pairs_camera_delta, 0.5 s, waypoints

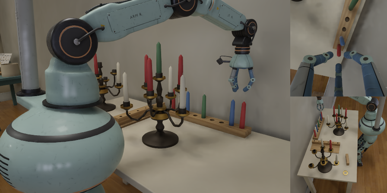R 414 -37 979, 2 97 26, 87 -15 48, 33, tips 0 -25 147, 21 12 146, -21 12 146. Base. Camera 1172, -3 -96 -26

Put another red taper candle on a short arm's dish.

position x=+22 y=+34 z=-3 rotation rx=+0.1 ry=+0.6 rz=-0.5 grip=+1 thumb thumb_x=+0 thumb_y=+0 thumb_z=+0 index index_x=+0 index_y=+0 index_z=+0 middle middle_x=+0 middle_y=+0 middle_z=+0 | base forward=+0 left=+0 turn_left=+0.0
